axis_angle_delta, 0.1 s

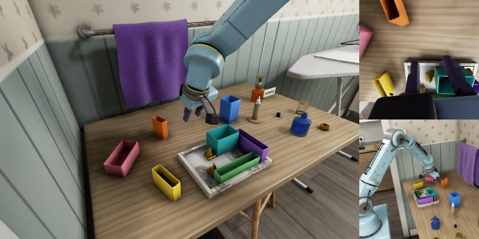R 586 281 117, 33 7 -94, 18 -98 -1, 38. Base. Camera 193 512 385, 76 -39 -52, -48 -88 -4

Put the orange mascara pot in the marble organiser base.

position: 4.9 3.6 -0.2; rotation: 0.01 -0.14 0.99 3.5
base: 0.0 0.0 0.0
